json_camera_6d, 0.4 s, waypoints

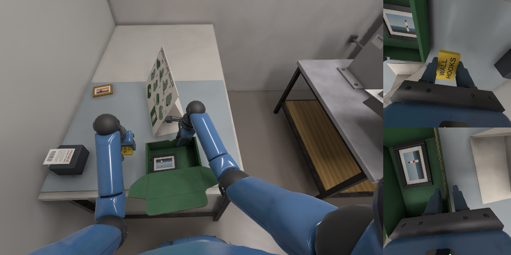R -59 65 887, -34 61 72, -16 -79 59, 30. L -277 85 789, -2 42 91, -100 6 -5, 44. Base. Camera 818, 0 -59 -80
{"right": {"position": [-0.059, 0.065, 0.887], "rotation": [-0.926, -0.082, -0.368, -0.164, -0.791, 0.589], "gripper": 0.030}, "left": {"position": [-0.277, 0.085, 0.789], "rotation": [0.082, 0.907, -0.412, -0.996, 0.065, -0.055], "gripper": 0.044}, "base": [0.000, 0.000, 0.000]}

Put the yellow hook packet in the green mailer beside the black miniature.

{"right": {"position": [-0.047, 0.036, 0.841], "rotation": [-0.924, -0.028, -0.381, -0.207, -0.802, 0.560], "gripper": 0.040}, "left": {"position": [-0.274, 0.085, 0.789], "rotation": [0.082, 0.907, -0.412, -0.996, 0.065, -0.055], "gripper": 0.042}, "base": [0.000, 0.000, 0.000]}
